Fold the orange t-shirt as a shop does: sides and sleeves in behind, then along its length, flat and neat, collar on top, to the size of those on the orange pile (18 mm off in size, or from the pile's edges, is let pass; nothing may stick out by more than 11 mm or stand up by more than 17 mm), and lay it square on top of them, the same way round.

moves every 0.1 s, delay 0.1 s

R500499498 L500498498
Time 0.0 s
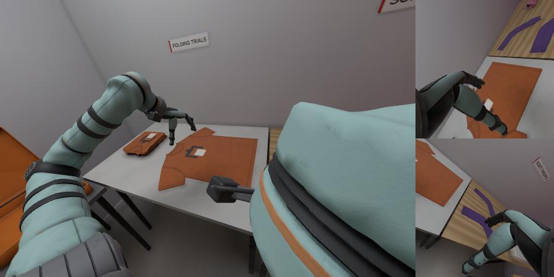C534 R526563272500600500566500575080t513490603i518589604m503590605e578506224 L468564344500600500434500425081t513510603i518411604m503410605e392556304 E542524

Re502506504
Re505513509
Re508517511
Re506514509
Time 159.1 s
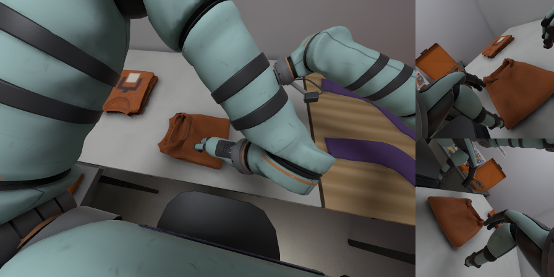C565 R523587312474597505404475493070t513498605i518581605m503581605e608557265 L501589275494598519595511472070t513502604i518419605m503419605e478510293 E512552

hold
hold
L498499499
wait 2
R497500499t500501500i500499500m500499500 L499501499t500499500i500502500m500501500
R495502499499501499500t500507500i500493500m500494500 L499504499t500493500i500507500m500507500
R492505500497502498500t500512500i500488500m500488500 L499508499t500488500i500512500m500512500
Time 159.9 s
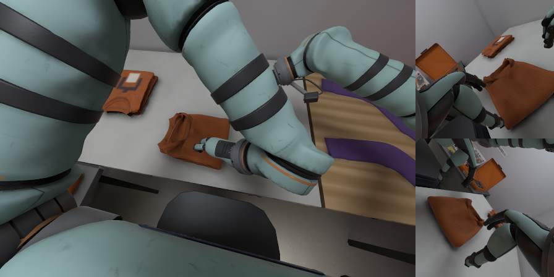C565 R522587312474597505403475493070t513498605i518580605m503580605e608557265 L501590275494598519595511472070t513502604i518420605m503419605e478511294 E512552

R490507500496502498500t500511500i500489500m500489500 L499510500t500492500i500506500m500508500
R490508500495503498500i500496500m500498499 L499511500t500492500i500505500m500502500
R491509499495503498500t500500499i500499500m500498500 L500511499t500499500m500502500
R492510499495503497500t500501500i500499500m500499500 L500511498t500498500
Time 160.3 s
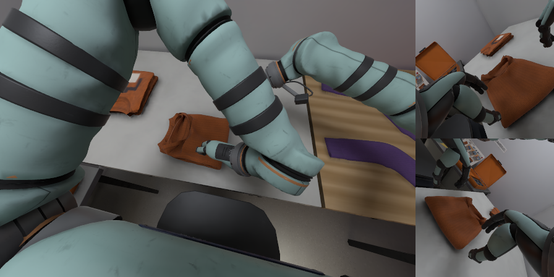C565 R520590313477597500403477497048t513509605i517569605m503570606e605558268 L501594276494598520595511472051t513492605i518429605m503429605e480514294 E512552

R491510499496503497500t500511499i500491499m500494499 L499511499t501487498i500509499m500506499
R491511499496503498500t500502500i500499500m500498500 L499512499t500499500i500502500m500502500
R492511500495503498500i500501500 L499511499t500493500i500505500m500503500
R492512499495503498500 L499511499t499505500i500497500m500500501
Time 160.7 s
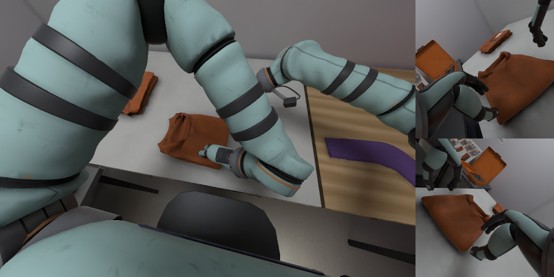C565 R516596312481598493402481504037t513515604i517564605m503567605e602559270 L502600275494598520595511472037t513484604i517436605m503433605e482519295 E512552

R493512499496503498500 L499511499t500504500
R493513499497503498500 L499511499i500497500m500499500
R494513498497503497500 L499511499t500502500
R494513498498504498500 L499511499
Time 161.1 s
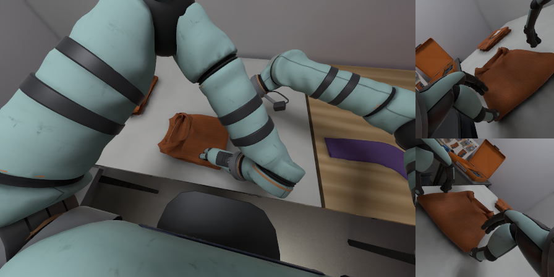C565 R513602312483598487402484509043t513511604i518567605m503567605e599561272 L502606275494598519595511472043t513488604i518433605m503433606e483523295 E512552

R494513498499504498500e497503502 L499510499
R497513498e497503501 L499509499
R499511499500501499500 L499508500
R499509499 L499507500
